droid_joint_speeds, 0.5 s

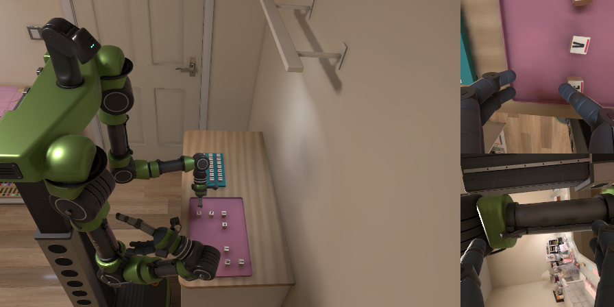R joints 17 0 129 0 108 0, 176 -250 582, -95 29 -11, 10 -4 -99, 126, tips 0 -75 146, 12 74 147, -12 74 147. L joints 14 -9 99 30 -97 69, 407 263 82, 10 15 -98, -12 -98 -17, 53, tips 0 35 145, 12 -34 147, -12 -34 146. Torso joints 785. Base. Camera 348 -781 1410, 12 71 -69, 99 -7 10

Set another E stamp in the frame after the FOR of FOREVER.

[0.00, 0.00, 0.00, 0.00, 0.00, 0.00, 0.00, 0.000, 0.000, 0.000, 0.000, 0.000, 0.000, 0.000, 0.000, 0.000, -0.09, -0.01, -0.13, 0.20, 0.20, 0.33, 0.58, 0.000, 0.000, 0.000, 0.000, 0.000, 0.000, 0.000, 0.000, 0.000, 0.000, 0.000, 0.000, 0.000]
